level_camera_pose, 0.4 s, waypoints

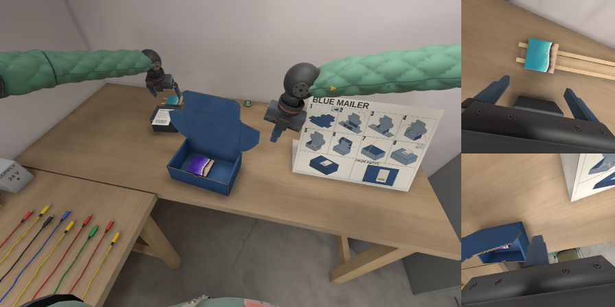R 144 462 477, -16 99 5, 92 17 -34, 0. L -315 551 874, 3 94 34, 100 -1 -8, 110. Base. Head 2 48. Camera 655, 0 75 66, 100 0 0
R536615369484599505592517466000 L421638468503594534600499492110 B500500500 E500500

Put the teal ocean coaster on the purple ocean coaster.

L424640488501594534600500496110 E501500
